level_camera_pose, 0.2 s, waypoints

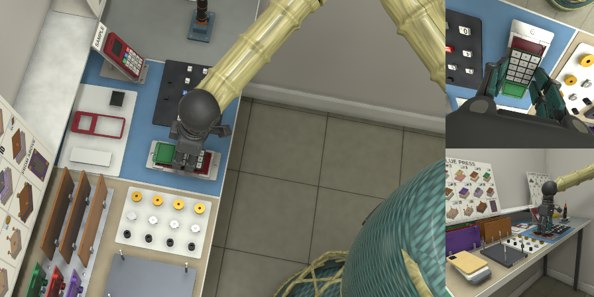R -13 1398 621, -11 99 2, -19 0 -98, 52. Base. Camera 2245, 5 91 41, 100 -5 0
R497849405489599502481500402052 B500500500

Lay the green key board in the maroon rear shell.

R498850405489599501481499402042
